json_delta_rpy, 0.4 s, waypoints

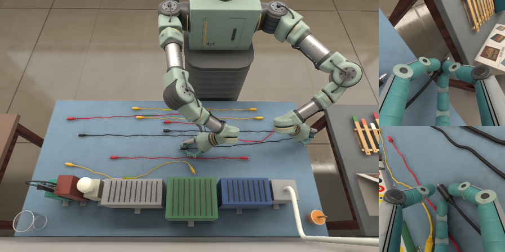R 493 -153 21, 1 -78 -63, -1 63 -78, 23, tips 0 -20 146, 17 10 146, -17 10 146. L 441 448 38, -4 78 -62, -3 62 78, 8, tips 0 10 145, 12 -4 145, -12 -4 145. Base. Camera 855 -143 1007, -44 1 -90, 0 100 1

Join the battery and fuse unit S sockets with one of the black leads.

{"right": {"position": {"x": -0.6, "y": -0.2, "z": -3.7}, "rotation": {"roll": 0.1, "pitch": 0.0, "yaw": 0.0}, "grip": 0.17, "thumb": {"thumb_x": 0.0, "thumb_y": 0.1, "thumb_z": 0.0}, "index": {"index_x": 0.7, "index_y": 0.8, "index_z": 0.6}, "middle": {"middle_x": -0.1, "middle_y": 0.9, "middle_z": 0.7}}, "left": {"position": {"x": -0.2, "y": -0.1, "z": 0.1}, "grip": 0.00, "thumb": {"thumb_x": 0.0, "thumb_y": -1.0, "thumb_z": -1.0}, "index": {"index_x": -11.4, "index_y": 2.1, "index_z": -5.4}, "middle": {"middle_x": 11.8, "middle_y": 2.1, "middle_z": -5.8}}, "base": {"forward": 0.1, "left": 0.0, "turn_left": 0.0}}
